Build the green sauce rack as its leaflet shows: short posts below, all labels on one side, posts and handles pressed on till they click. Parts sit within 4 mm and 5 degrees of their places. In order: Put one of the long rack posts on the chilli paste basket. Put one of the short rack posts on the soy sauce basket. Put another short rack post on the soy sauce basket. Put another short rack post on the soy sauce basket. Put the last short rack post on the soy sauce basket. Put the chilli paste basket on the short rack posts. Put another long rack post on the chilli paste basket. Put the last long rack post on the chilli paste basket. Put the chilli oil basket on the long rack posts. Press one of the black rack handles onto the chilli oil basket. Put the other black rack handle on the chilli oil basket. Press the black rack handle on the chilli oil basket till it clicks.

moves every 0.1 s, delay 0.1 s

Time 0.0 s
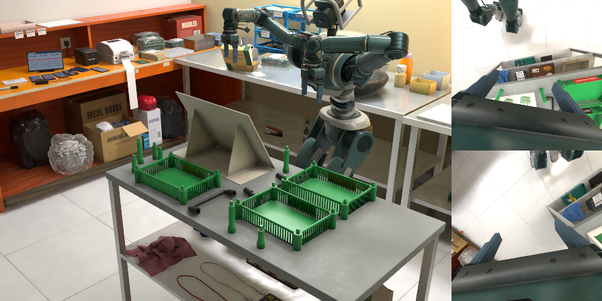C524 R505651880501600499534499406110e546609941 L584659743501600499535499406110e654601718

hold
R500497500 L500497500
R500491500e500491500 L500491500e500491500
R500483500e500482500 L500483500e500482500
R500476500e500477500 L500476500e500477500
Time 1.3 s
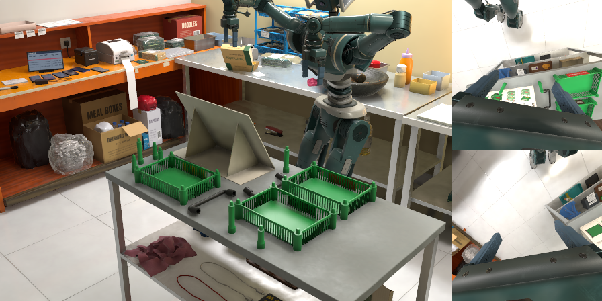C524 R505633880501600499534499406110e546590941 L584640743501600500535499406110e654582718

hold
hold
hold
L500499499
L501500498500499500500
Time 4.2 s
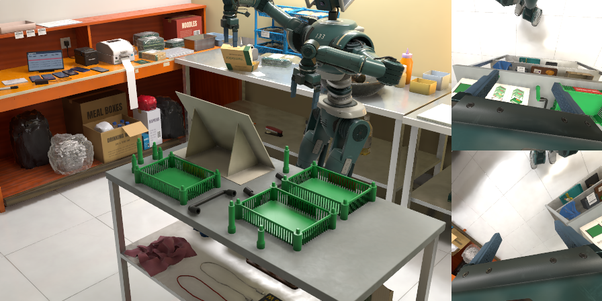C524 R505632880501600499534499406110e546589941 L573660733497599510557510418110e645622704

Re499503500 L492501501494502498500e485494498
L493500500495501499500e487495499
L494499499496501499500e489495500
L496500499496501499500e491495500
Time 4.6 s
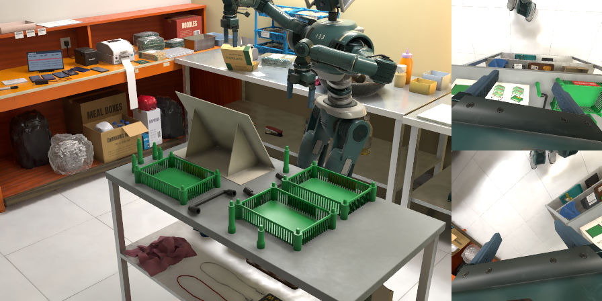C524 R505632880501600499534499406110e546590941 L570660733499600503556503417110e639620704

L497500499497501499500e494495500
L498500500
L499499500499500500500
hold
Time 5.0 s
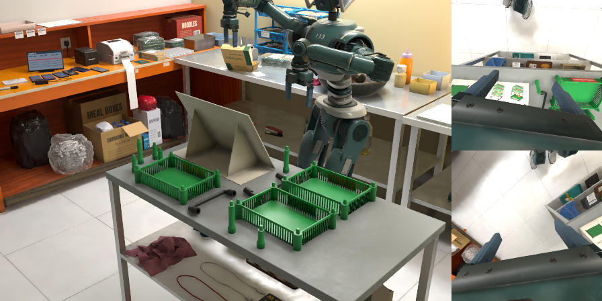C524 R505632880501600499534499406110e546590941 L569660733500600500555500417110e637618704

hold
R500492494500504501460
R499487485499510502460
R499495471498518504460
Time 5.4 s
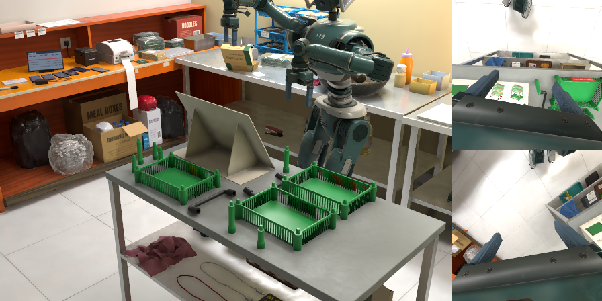C524 R505630878499600499527499404100e546588939 L569659733500600500555500417110e637618704

R498508459497525506460
R496517452495528506460e489484474
R495521450494528505460e487484470
R495523449493527504464e485488468
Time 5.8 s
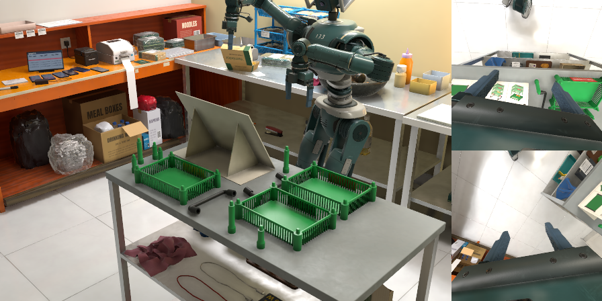C524 R504635859491599495489494401064e541581928 L569659733500600500555500417110e637618704

R495525448491525503500e484492466
R496526449490522501500e485495466
R497526449490520500500
R498526449490519499500
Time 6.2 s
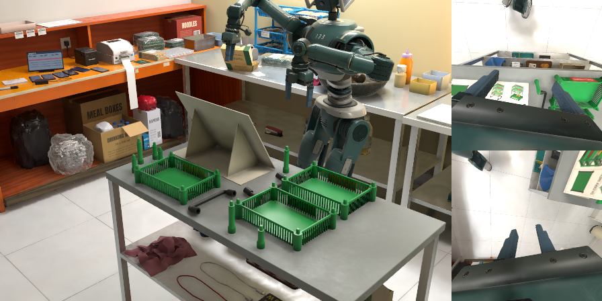C524 R502646837487598487457483411037e534579913 L569659733500600500555500417110e637618704

R500527448490518498500
R501526448489517497500
R503526449489516496500e489507462
R504525449489516495500e491508461
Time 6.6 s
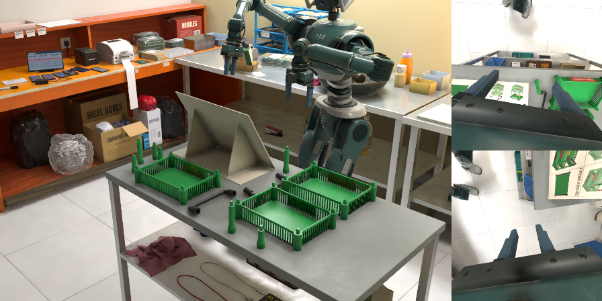C524 R503657815487597477435475428037e528581897 L569659733500600500555500417110e637618704

R506525448489515494500e491512461
R508524447489514493500e492515461
R509524447490514492500
R511523447490514492500
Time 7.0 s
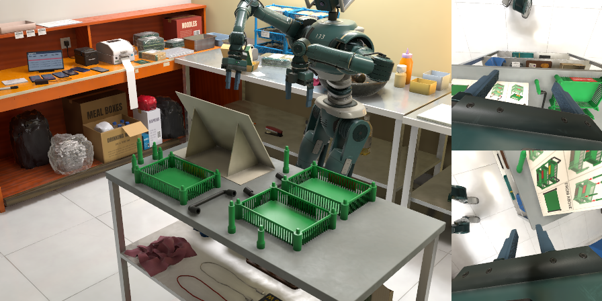C524 R506667794491594467418474448037e525587880 L569659733500600500555500417110e637618704

R512521447490514491500
R514519447490513490500
R516518448490513489500
R518517447490513488500
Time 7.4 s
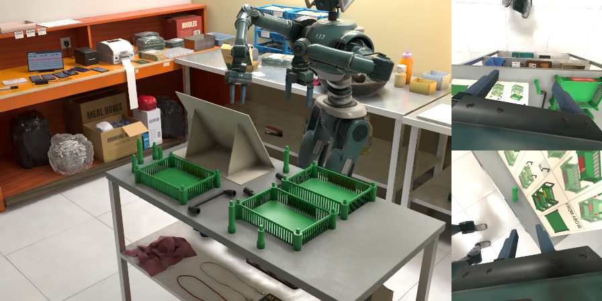C524 R513676769498589455405484472037e525597864 L569659733500600500555500417110e637618704

R518516447491512488500
R518516449491511489500
R516516454492510490500e512525468
R511517468494508493500
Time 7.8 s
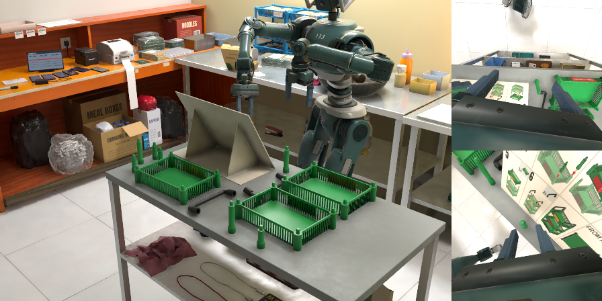C524 R520682751504584446401496487037e529609849 L569659733500600500555500417110e637618704

R505517482496505496500
R501513493
R500508498
R500504499
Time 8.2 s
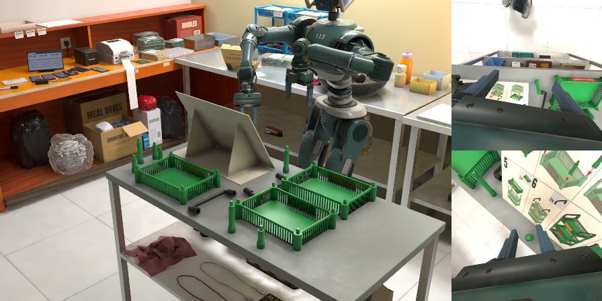C524 R521688746505582443400500491037e530614845 L569659733500600500555500417110e637618704

hold
hold
hold
R499509502500500499500
R499518503
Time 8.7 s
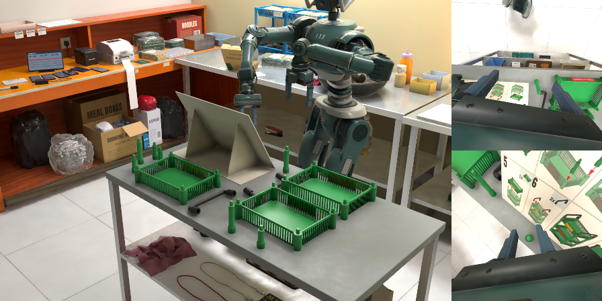C524 R521689746505582443400500491037e530615845 L569659733500600500555500417110e637618704

R500524502500500499500
R500523501
R500522500
R500518500
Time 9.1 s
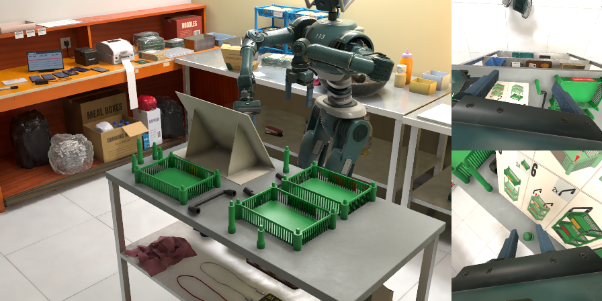C524 R521698747506582443400501491037e530622844 L569659733500600500555500417110e637618704

R501511500
hold
R500501500
R500500500500500500463
R500500500
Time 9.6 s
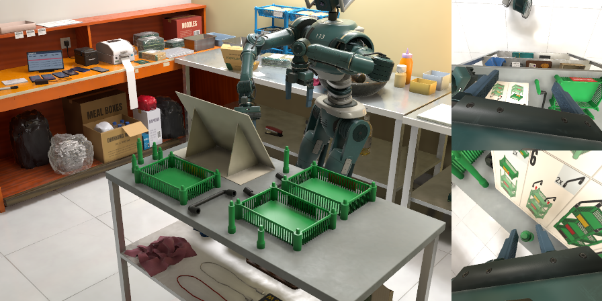C524 R521702747506582443400501491037e531624844 L569659733500600500555500417110e637618704

hold
hold
hold
hold
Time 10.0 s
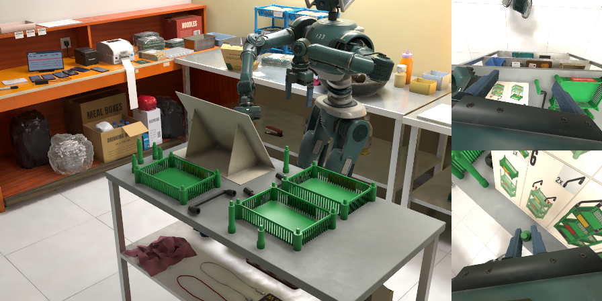C524 R521702747506582443400501491018e531624844 L569659733500600500555500417110e637618704

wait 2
R500489500
R501476501
R504464503500498500500
R507458504500495500500
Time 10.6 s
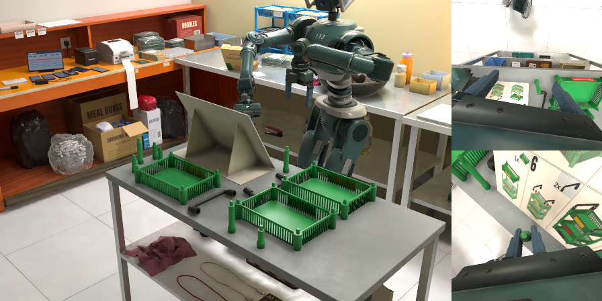C524 R522693747506582443400501490018e530618846 L569659733500600500555500417110e637618704

R509453505500493500500
R511451506501493500500
R512451507501492500500
R512452506500492500500
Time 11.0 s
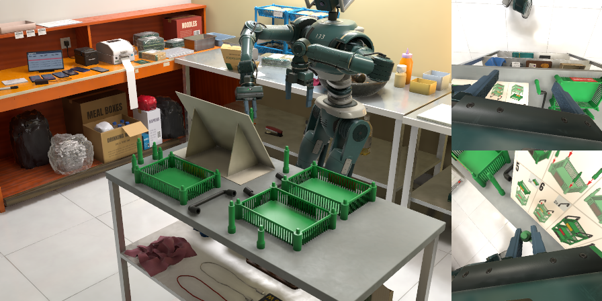C524 R525675749510582444402500482018e528606851 L569659733500600500555500417110e637618704

R511452506500492500500
R512454506500492500500e502479508
R510469505500494499500e502485506
R507484504500496500500
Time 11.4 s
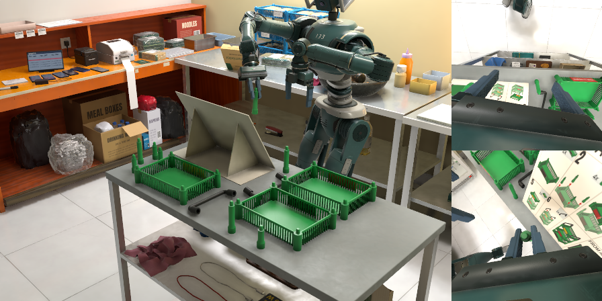C524 R530655752516582445404499470018e529597855 L569660733500600500555500417110e637618704

R503495502500498500500
hold
R500500500
hold
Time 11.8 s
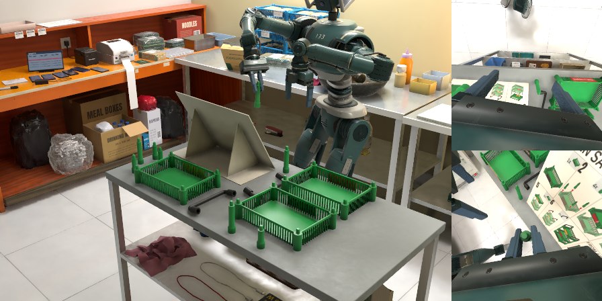C524 R532653753518582445405500468018e529597856 L569659733500600500555500417110e637618704

hold
B502498500
B505495500
B509492500
B513489499
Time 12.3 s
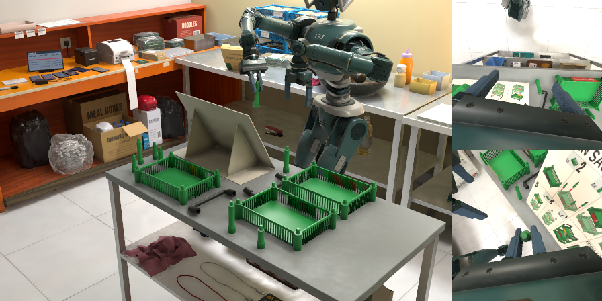C524 R528653754518582445405500468018e526597857 L566659734500600500555500417110e635618705

B517485499
B521481499
B524479499
B528476498
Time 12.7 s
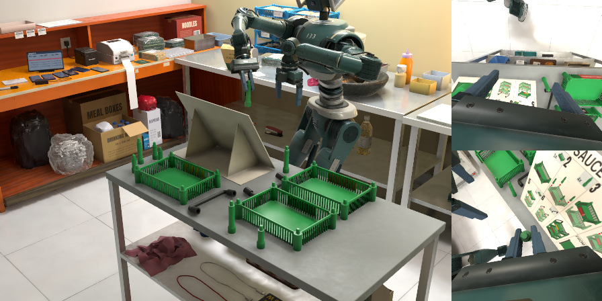C524 R517653759518582445405500468018e516597861 L554659739500600500555500416110e624618709

B531473498
B533470499
B535469499
B537467498
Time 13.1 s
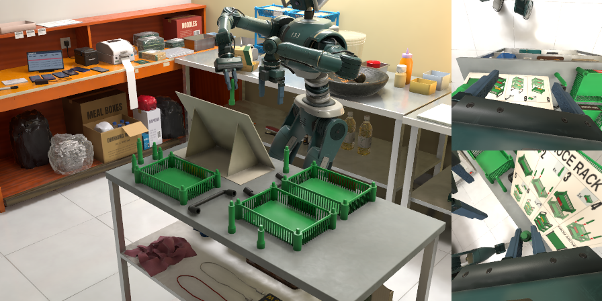C524 R501653766518582445405500469018e498597869 L538659745500600500555500416110e606618716

B540465498
B542463498
B543462498
B544461498
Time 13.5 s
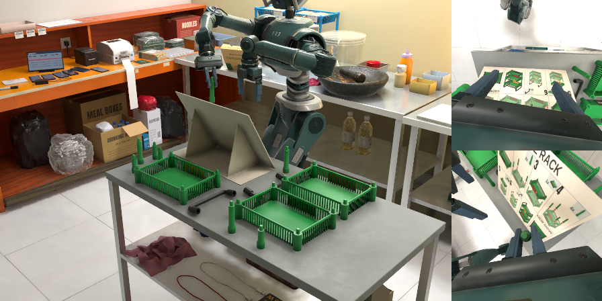C524 R475653776517582445405500469018e477597878 L513659756500600500554500416110e583618724

B544461498
B545460498
B545460497
B545460497
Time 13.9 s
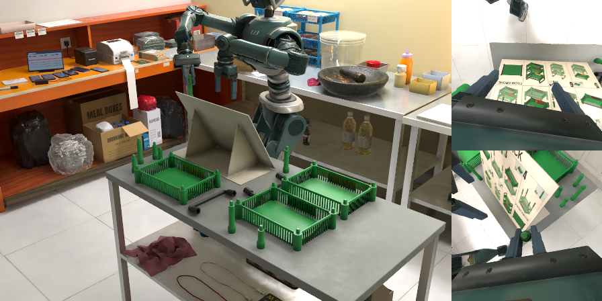C524 R454653785517582445405500470018e453597888 L491659765500600500554500416110e559618734

B544461498
B544461498
B542462498
B541464498
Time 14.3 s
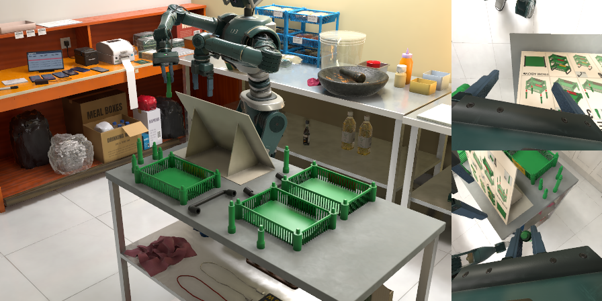C524 R431653796517582445404500471018e430597899 L468660775500600500553500415110e535618744

B538466498
B536468498
B534470499
B532472499
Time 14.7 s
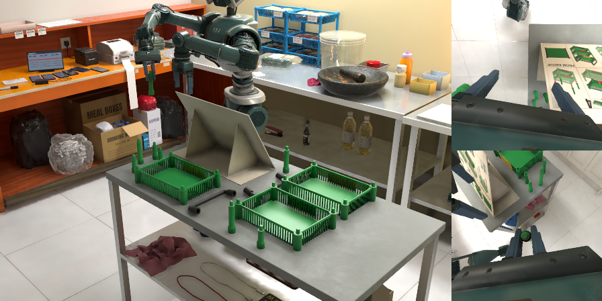C524 R411653804516582445404500471018e411597908 L448659783500600500553500415110e515618752

B528475498
B525478498
B522481499
B518484500
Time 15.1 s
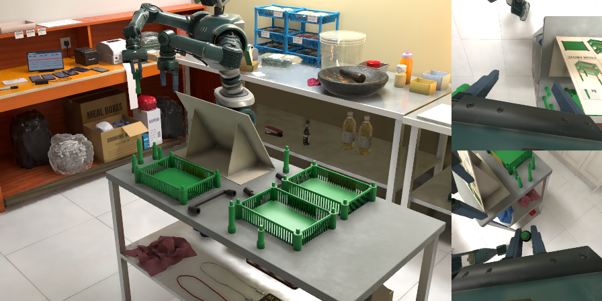C524 R396653811516582445404500472018e398597914 L433659790500600500552500415110e501618758

B514487500
B510491499
B507494499
hold
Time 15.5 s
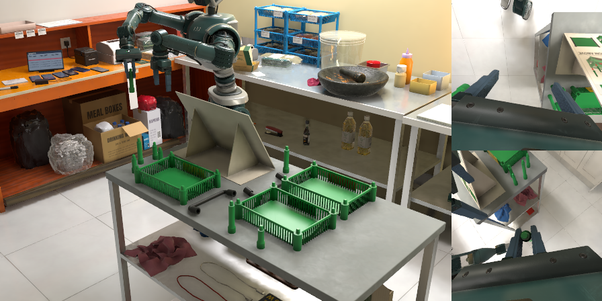C524 R391653814516582445404500472018e392597917 L428659792500600500552500415110e495618760

B503498503
B508497508
B514495515
B521493521
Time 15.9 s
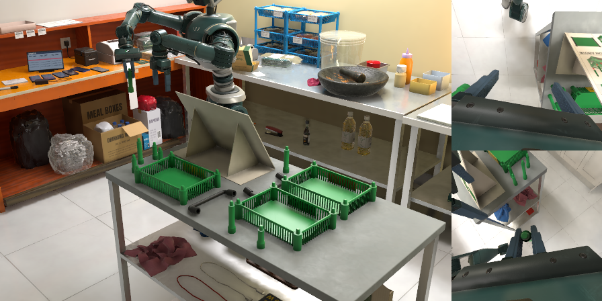C524 R390653812517582445405499470018e388597915 L427659791500600500554500416110e495618761

B527491527
B533489533
B538487539
B543486544
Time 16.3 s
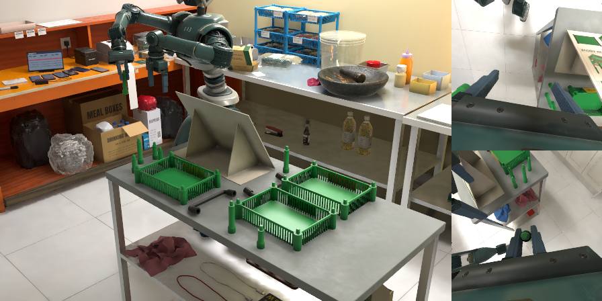C524 R383653801523582447409500459018e373597905 L423659785500600500563500422110e493618762

B548485549
B553484553
B557483558
B560482562
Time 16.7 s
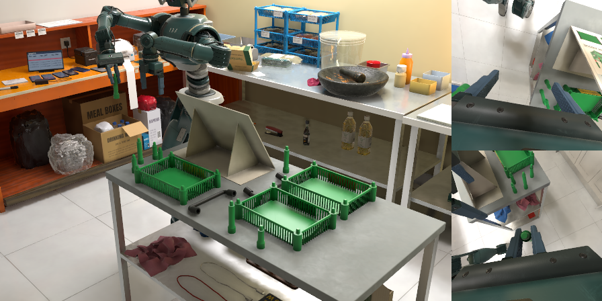C524 R376653784531582452417500445018e350597886 L418659775500600500575500434110e491618764

B563481565
B566480567
B568479569
B571479571
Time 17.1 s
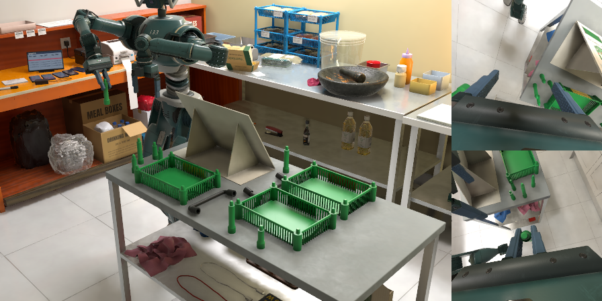C524 R372653765539582458428500431018e326597857 L414659763500600500585500448110e488618765

B571479572
B572480573
B572479573
B571479572
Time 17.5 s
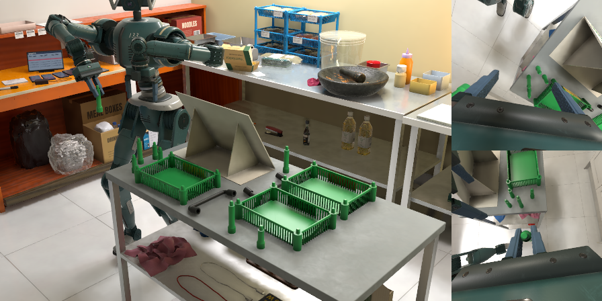C524 R371653741547582468444500417018e306597821 L413659748500600500594500467110e485618766

B569479571
B568480569
B565481566
B563482564
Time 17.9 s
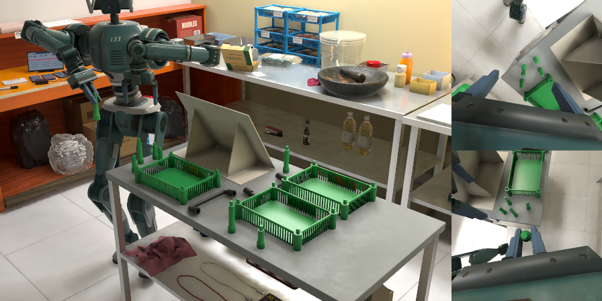C524 R376653716554582479464500407018e295597784 L415659732500600500599500490110e481618766

B559482560
B556483557
B550484552
B546485547
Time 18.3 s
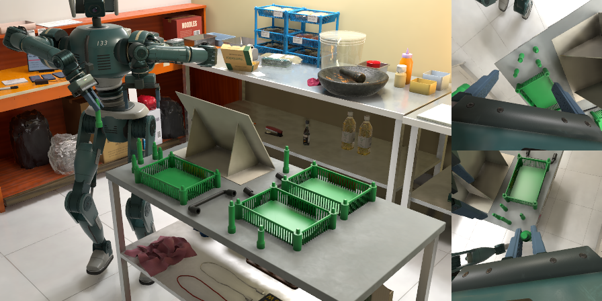C524 R382653700556582487478500402018e292597751 L418659723500600500600500504110e478618766

B541487541
B536488536
B530490531
B524492526
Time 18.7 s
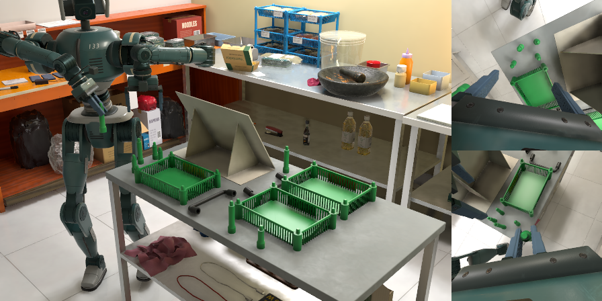C524 R388653689557582494490500400018e293597730 L422660715500600500599500516110e476618765

B518494519
B512496512
B506498506
B502498503
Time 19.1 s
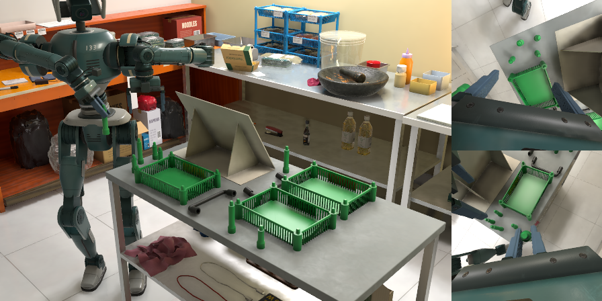C524 R390653686557582496494500400018e294597722 L423660713500600500598500519110e476618765

B501497504
B503494508
B505491513
B507488518
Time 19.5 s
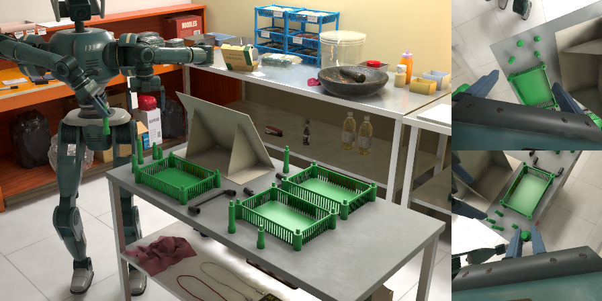C524 R391653686557582497496500400018e294597720 L423659714500600500598500522110e475618767

B509486522
B511484525
B512482529
B513479533
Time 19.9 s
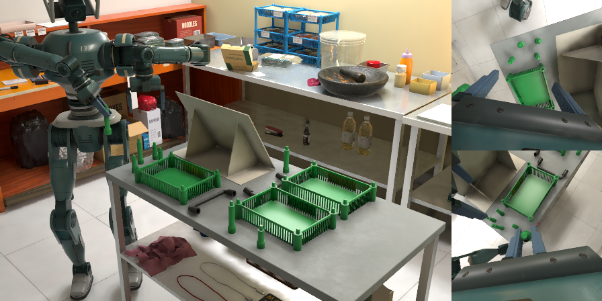C524 R393653685557582501503500400018e293597712 L423659716500600500596500529110e470618772

B515477536
B516475539
B517473543
B519470546
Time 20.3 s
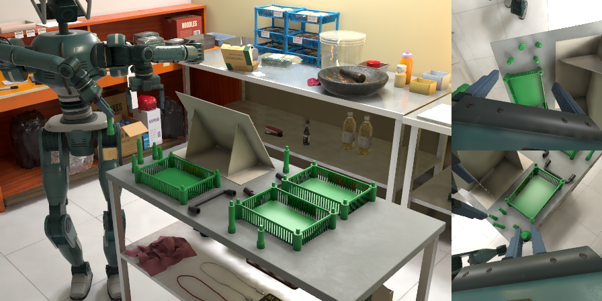C524 R396653685557582508515500401018e294597701 L422660719500600500592500540110e463618781

B520469549
B522467551
B522466553
B523465556
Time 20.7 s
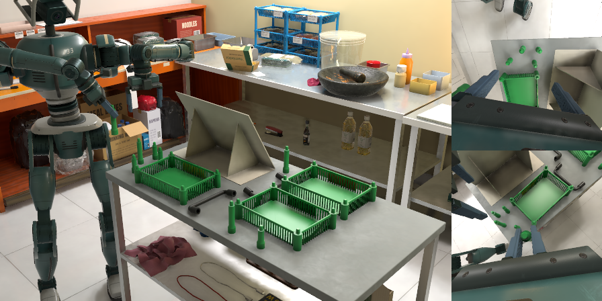C524 R400653685555582518531500405018e296597685 L420660723500600500584500555110e451618789

B524464558
B525463559
B526462560
B526461561
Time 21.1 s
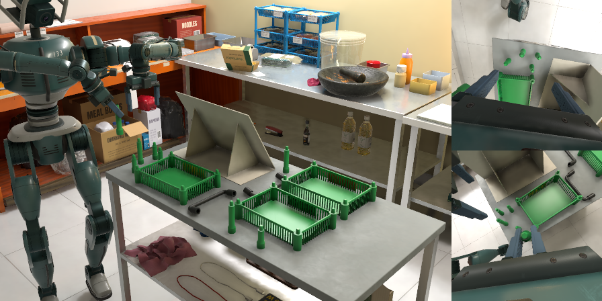C524 R404653686551582526545500411018e302597668 L418659726500600500574500567110e437618798

B526461562
B526461562
B527461563
B527460563
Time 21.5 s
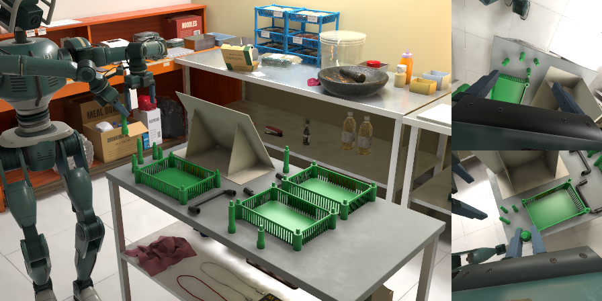C524 R408653687546582535561500421018e312597651 L414659730500600500561500579110e420618803

B526461562
B525462561
B525462560
B525463559
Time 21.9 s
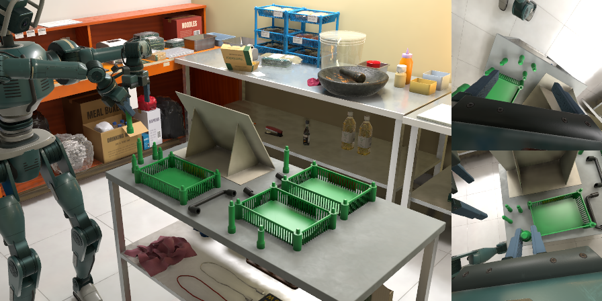C524 R412653690539582542575500433018e324597636 L410659733500600500545500589110e402618806

B524464557
B523465556
B522466553
B522467552
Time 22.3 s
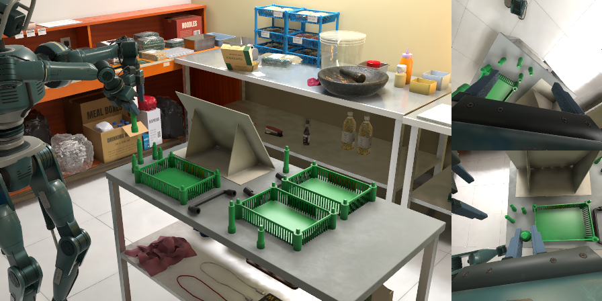C524 R415653693530582549586500448018e337597625 L406659734500600500528500596110e386618805

B520469549
B519471546
B517473542
B516475539
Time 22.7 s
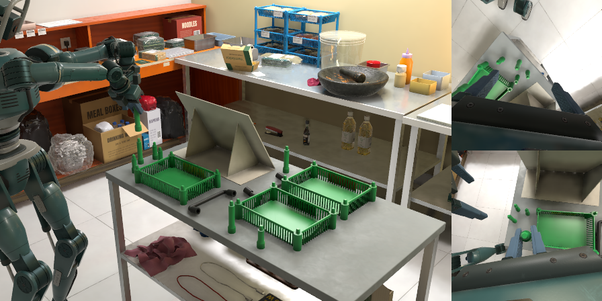C524 R417653695523582552592500460018e349597618 L403659735500600500515500599110e373618803

B515477536
B514479533
B512481529
B510484525
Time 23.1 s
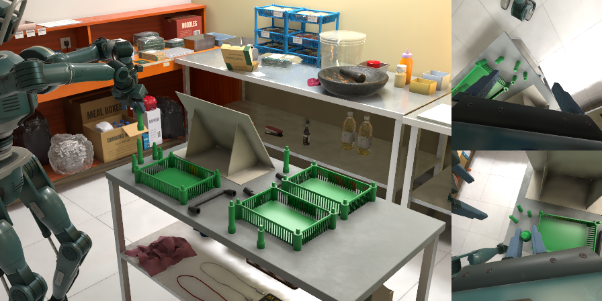C524 R419653697519582554595500468018e359597613 L401659736500600500507500600110e364618800

B508486521
B506489517
B505492513
B503495509
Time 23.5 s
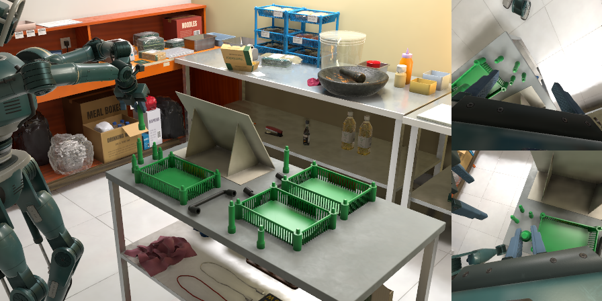C524 R419653698516582555596500473018e364597611 L399659736500600500501500600110e360618798

B502497504
hold
hold
hold
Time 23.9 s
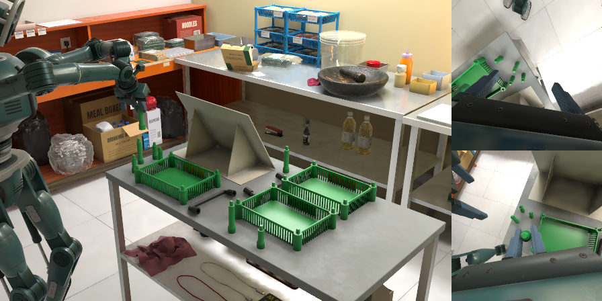C524 R420653698515582555596500474018e365597611 L399659736500600500501500600110e359618798

hold
B501499501
B502497502
B504494505
B506492507
